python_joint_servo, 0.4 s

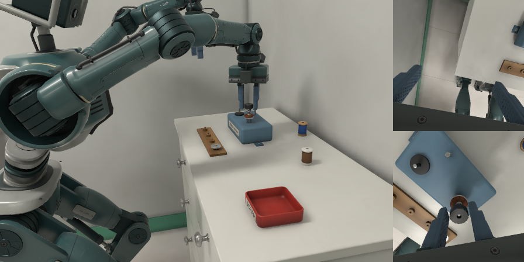R joints 116 -1 -126 50 -46 83 162, 573 -31 111, -1 -1 -100, 84 -54 0, 31. L joints 133 43 -114 80 -61 103 -146, 482 280 245, 0 0 -100, 0 -100 0, 110. Torso joints 243. Base. Camera 259 -879 371, 16 92 -35, 98 -19 -7
right.servo_j([2.026, -0.019, -2.206, 0.865, -0.809, 1.456, 2.819])
right.gripper.move(0.031)
left.servo_j([2.328, 0.746, -1.985, 1.389, -1.066, 1.796, -2.556])
left.gripper.move(0.110)
torso.move(0.243)
base.move(0.000, 0.000, 0.000)

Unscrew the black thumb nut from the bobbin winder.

right.servo_j([1.995, 0.003, -2.119, 0.865, -0.899, 1.486, 2.022])
right.gripper.move(0.000)
left.servo_j([2.328, 0.744, -1.985, 1.386, -1.065, 1.797, -2.557])
